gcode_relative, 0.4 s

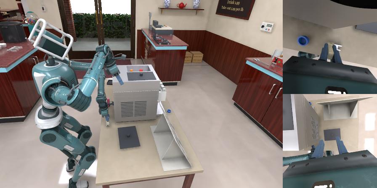R 400 -310 498, 42 -4 -91, -8 -100 0, 39. L 338 -99 48, 17 -3 -99, -22 -98 -1, 14. Base. Camera 153 -1163 944, 36 78 -52, 92 -40 3

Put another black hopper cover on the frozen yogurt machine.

T1 G91 G1 X1.8 Y-0.3 Z-11.7 A-0.5 B0.7 C1.5 S39.2
T2 G91 G1 X0.2 Y1.5 Z12.7 A0.0 B0.0 C0.0 S0.2
